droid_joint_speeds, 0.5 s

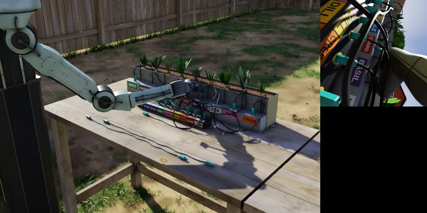R joints -60 39 57 62 -53 -137, 362 778 98, 34 83 -43, -91 41 7, 0, tips 19 41 129, 24 66 133, 8 54 76, -13 52 68. Torso joints 640. Base. Camera 1410 -623 760, -64 67 -38, 73 69 -3

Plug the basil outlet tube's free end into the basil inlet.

[0.00, 0.01, -0.09, 0.05, 0.04, -0.08, 1.00, 0.002, 0.006, -0.007, 0.001, -0.004, -0.006, 0.000, 0.000, 0.000, 0.000, 0.000, 0.000, 0.000, 0.000, 0.000, 0.000]
